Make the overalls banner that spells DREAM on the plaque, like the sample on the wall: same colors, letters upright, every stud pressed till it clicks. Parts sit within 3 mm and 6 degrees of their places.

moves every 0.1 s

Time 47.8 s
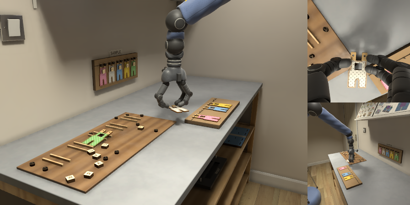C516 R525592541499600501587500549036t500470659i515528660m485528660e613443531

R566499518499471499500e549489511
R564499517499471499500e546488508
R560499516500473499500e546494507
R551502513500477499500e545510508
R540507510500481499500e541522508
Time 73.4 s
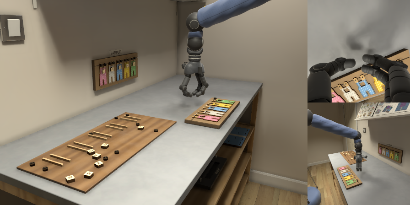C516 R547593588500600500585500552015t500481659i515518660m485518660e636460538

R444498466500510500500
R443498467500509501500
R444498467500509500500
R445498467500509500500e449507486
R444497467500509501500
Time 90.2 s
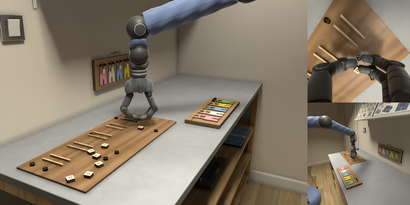C516 R487597518500600500598500519004t500485659i515514661m485509659e588469523

R540484530
R550493538
R553497540
R551498539
R550499539500499500500e543496514
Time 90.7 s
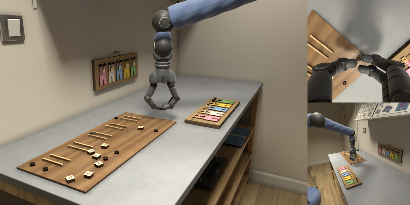C516 R512593537500600500598500519004t500485659i515514661m485509659e613466533

R551498540e543495513
R552498539e543498510
R553498540e543500508
R552498539e541501506
R551498539e538500504
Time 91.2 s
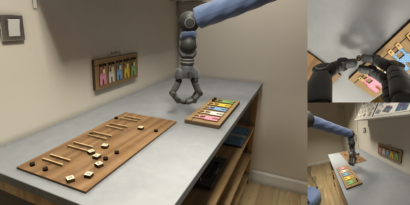C516 R540593559500600500598500520004t500485659i515514661m485509659e638464538

R551498539
R551499539
R551499538
R545499534
R537500528
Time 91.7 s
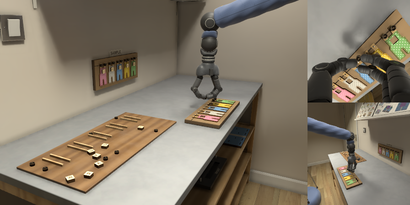C516 R566593580500600500598500520004t500485659i515514661m485509659e658464539

R527503520
R516506511e501501500
R507506504e496503500
Re495503501
hold
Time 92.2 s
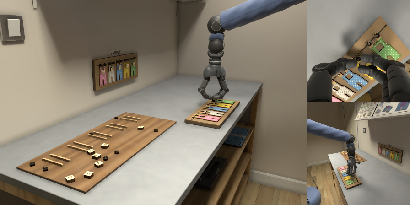C516 R575596587500600500598500520004t500485659i515514661m485509659e662464539

hold
hold
R500500501
R499503503
R499503503
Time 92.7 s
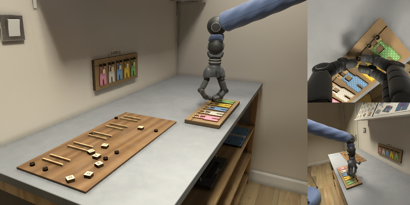C516 R574598588500600500598500520004t500485659i515514661m485509659e661465539

R499502501
R500502499
R500502498
R501501499
R500501499
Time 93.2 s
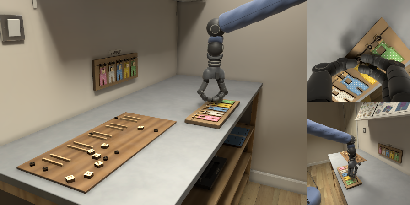C516 R574600588500600500598500520004t500485659i515514661m485509659e660466539

hold
hold
hold
R501499498t500502499i500497499
Rt500500499i500499500
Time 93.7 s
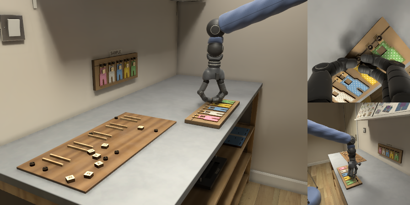C516 R574600588500600500598500520004t500485659i515514660m485509659e660466539

Rt500498500i500502500m500502500
R500498499t500497500i500503500m500503500
R500496499t500496500i500505500m500505500
R500494499t500496500m500506501
R502494499t500498500i500502500m500506501
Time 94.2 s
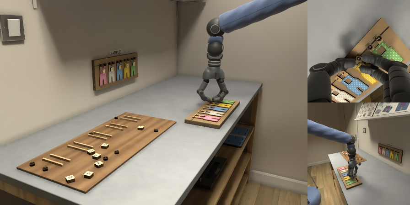C516 R574599588500600500598500520013t500480659i515518660m485514659e660466539

R503494500
R506495503
R508497505
R508499505
R506500503
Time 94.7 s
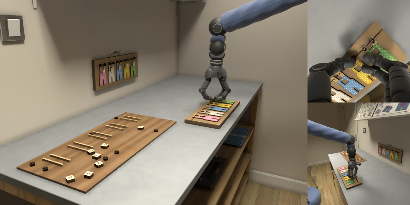C516 R577599591500600500598500520015t500480659i515518660m485517660e662465539

R504502501
R502504499
R501507499
R501510499
R502509499
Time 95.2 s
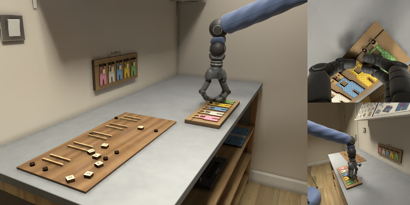C516 R577600591499600500598501520013t500482655i515518660m485517660e662466539

hold
R504500499t500497505
R504494499
R503494499t500497505
R501496498
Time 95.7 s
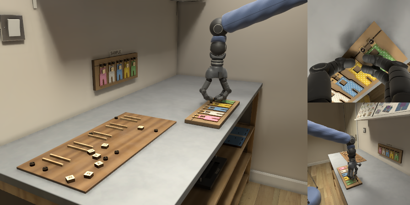C516 R578599591500600500598500520016t500480660i515518660m485517660e663466539

hold
hold
R499491496t500499500
R495484492t500500499
R485483480500501500500t500501498
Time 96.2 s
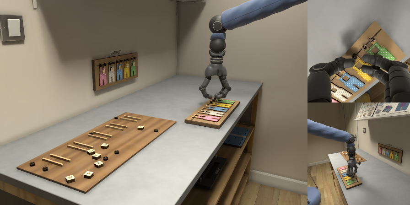C516 R576595589500600500598500520016t500479660i515518660m485517660e663465539

R474488466e487497501
R465494455t500501499e479498501
R460497450500501500500e475500501
R459498448e472501500
R459499447499502500500
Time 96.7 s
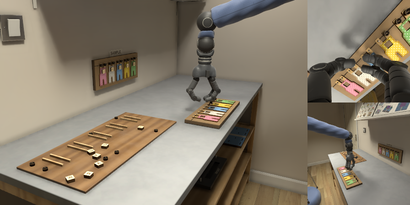C516 R556593565500600501598500518015t500480659i515518660m485517660e655463539

R459499448
R459499448500501500500
R459498448500501500500e462503497
R460498448500502500500e460503497
R459497448e458503495
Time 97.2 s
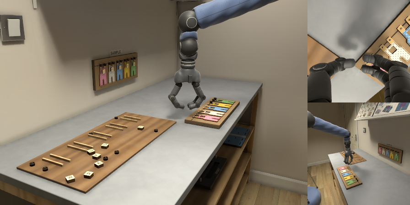C516 R536594540500600501599500515015t500480659i515518660m485517660e635464538

R459497448499501500500e457503494
R459499448499501500500e455505492
R460499448500502500500e455508489
R460498450500502501500e456507488
R462500452e456507487
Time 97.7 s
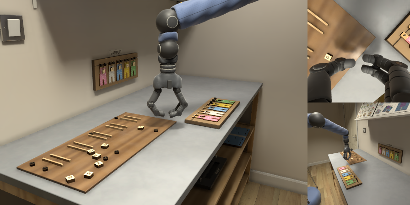C516 R512593510500600500599500512015t500480659i515518660m485517660e612466533

R469505460500501500500e463508487
R477511469e470512487
R487512483e482511492
R495512493
R501510498
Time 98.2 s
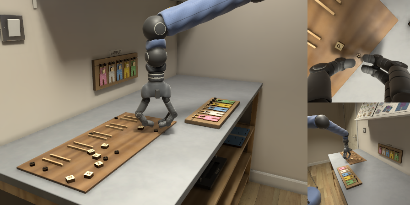C516 R503600499501600500599499511015t500480659i515518660m485517660e598470527

hold
R501498499
hold
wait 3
R501499499
hold
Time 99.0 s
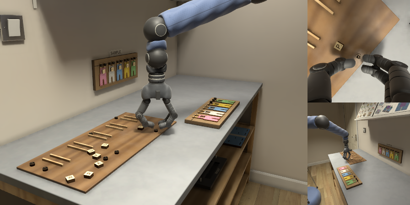C516 R503600499500600500599500511015t500480659i515518660m485517660e598470527

hold
hold
R500503499
R500506499
R500507499
R499505499
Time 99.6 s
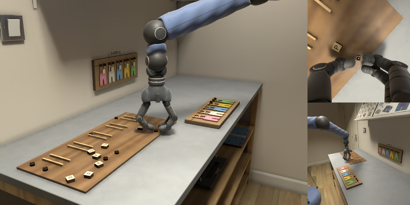C516 R503603500501600500599499511015t500480659i515518660m485517660e598472527

R500503498
R500501498500500501500t500504500i500495500m500496501
Rt500505500
R500499499t500505500i500494500m500495501
Rt500504500i500494500m500494500
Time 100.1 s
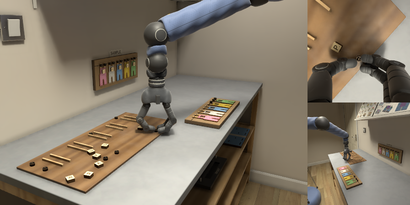C516 R503604499500600500599500511006t500485659i515514661m485513661e598473527

Rt500499500i500499500m500494500
Rt500500499i500498499m500498499
Rt500502498i500497498
R501498499t500504498i500497498m500499498
R501492499
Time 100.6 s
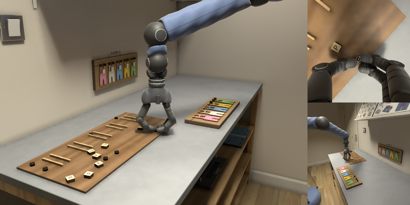C516 R503604499500600500599500511004t500485659i515513661m485509659e598473527

R502485501t500504498i500496498
R508476508i500495498
R517471519
R530479533
R540490545e543491515
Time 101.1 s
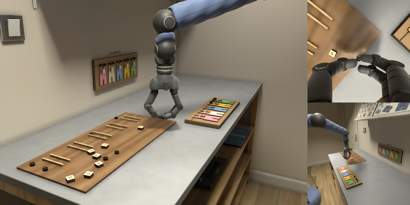C516 R510594508499600501599501511004t500485659i515514661m485508659e609467532

R545498550
R544498551
R543498551
R543498550
R544498550e540497506
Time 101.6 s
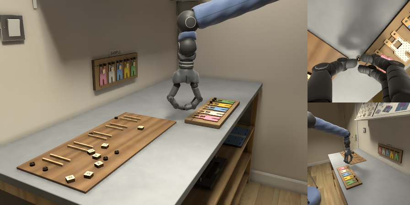C516 R533593536499600500599501511004t500485659i515513661m485508659e634465538

R545499551e538496505
R545498551
R544498550
R542498549
R541499547
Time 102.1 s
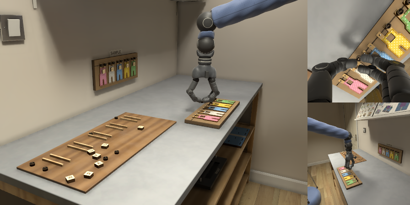C516 R560594567499600500599501511004t500485659i515513661m485508659e655464539

R536500541
R528501532e511501500
R519504520e503501501
R510506510
R505505503
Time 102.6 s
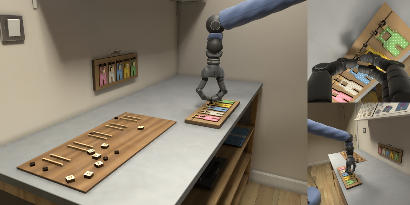C516 R571596580500600500599500511004t500485659i515513661m485508659e662464539

hold
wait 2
R500498499
hold
R499500502
R498502504
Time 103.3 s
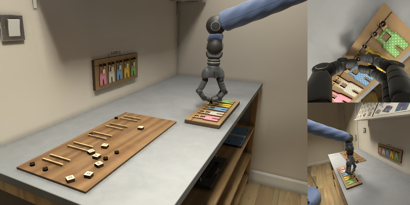C516 R571597580500600500599500511004t500485659i515513661m485508659e662465539

R498503503
R499502502
R499501500
R500501499
R500502498
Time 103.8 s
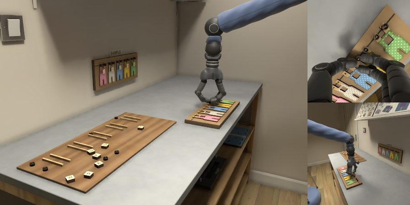C516 R570599582500600500599500511004t500485659i515513661m485508659e660466539

R501502498
hold
hold
R500498499
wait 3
Rt500502499i500497499
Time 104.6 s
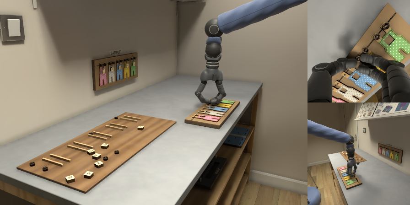C516 R570600582500600500599500511004t500485659i515514661m485508659e660466539

Rt500501500i500499500
Rt500498500i500502500m500502500
Rt500497500i500503500m500503500
R500496498t500495500i500505500m500505500
R501495499m500507501
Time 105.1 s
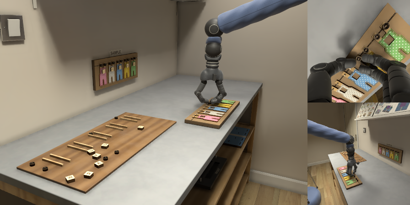C516 R570600582500600500599500511011t500481659i515517661m485512659e660466539

R502494499i500502499m500506501
R503495500t500500499m500505501
R505495502
R508497504
R509498504
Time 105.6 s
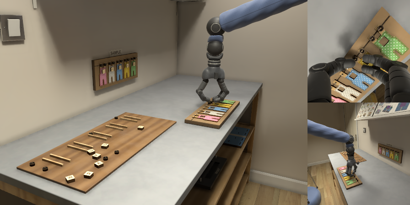C516 R573598583500600500599500511015t500480658i515518660m485518660e662466539

R507500503
R504502501
R501505499
R500507498
R501509498t500499502
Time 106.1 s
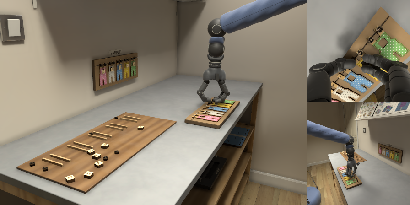C516 R574600584499600500599501511014t500482656i515518660m485518660e662466539

R503509499
R503506499t500497504
R504500499t500497506
R503494499t500496506
R502494499t500497506
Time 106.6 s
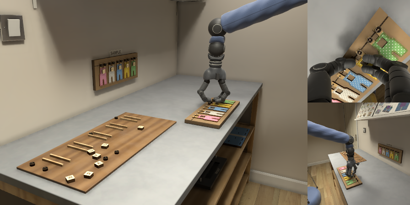C516 R574599584499600500599501511015t500480659i515518660m485518660e663467538

R501496498t500497504
Rt500498502
hold
R500497498
R497491497t500499500
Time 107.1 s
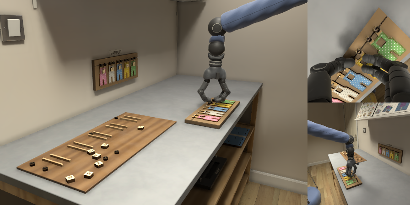C516 R574598584500600500599500511017t500479661i515518660m485518660e663466538

R491484495500501500500t500500499
R475484488t500501498
R459488481500501499500t500501498e462497501
R445494475500502499500e449501501
R438497473500504500500e445503499
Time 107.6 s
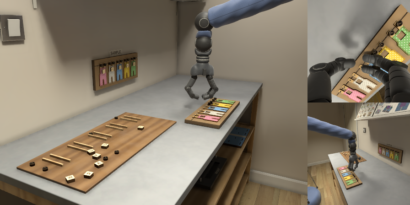C516 R554593576500600500600500508016t500480659i515518660m485518660e651464539

R437499471500504500500
R438498472500504500500
R439498471500504500500
R438497472500505501500
R438498472501505501500
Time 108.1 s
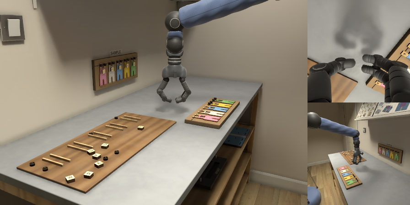C516 R521593562500600499600500499016t500480659i515518660m485518660e622467535

R438498472501504500500
R436498471501504500500e436507477
R438498472500505500500e437506473
R439498472500504501500
R439498472501504501500
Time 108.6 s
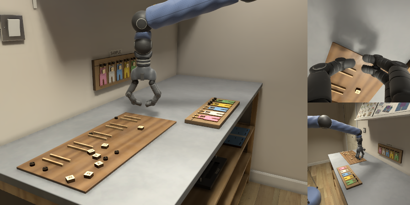C516 R486593547500600499600500491016t500480659i515518660m485518660e589469523

R439498472501504500500
R441499473501504500500
R451504477501504501500
R463509483501503501500
R480513490
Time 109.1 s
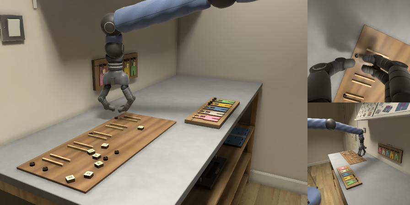C516 R460597536500600499599499485016t500480659i515518660m485518660e560476503

R493513496
R501507500
R501501498
hold
hold
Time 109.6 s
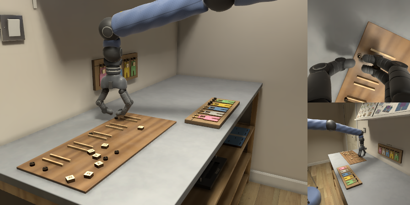C516 R459600536500600500599500485016t500480659i515518660m485518660e557479500

hold
hold
R502499499
hold
R502498498
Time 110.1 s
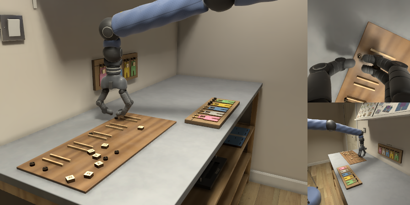C516 R459600536500600500599500485016t500480659i515518660m485518660e557479500

R502498498
hold
hold
R502502499
R502506499
R502507498
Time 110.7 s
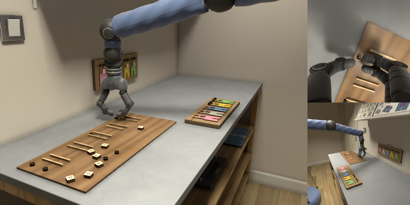C516 R459601536500600500599500485016t500480659i515518660m485518660e557480500

R501505498
R501503498
R501501498t500504500i500496500m500496500
Rt500505500i500495500m500495500
R501499498t500505500i500495500m500495500
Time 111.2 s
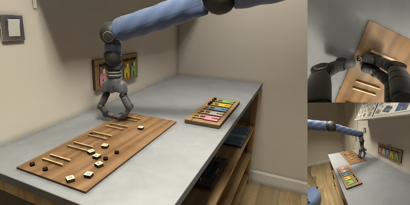C516 R459604536500600500599500485010t500483659i515515660m485515660e557481499

Rt500504500i500495500m500495500
Rt500499500i500499500m500495500
Ri500500499m500495500
Rt500501499i500498499m500500499
Rt500503498i500497499m500500499
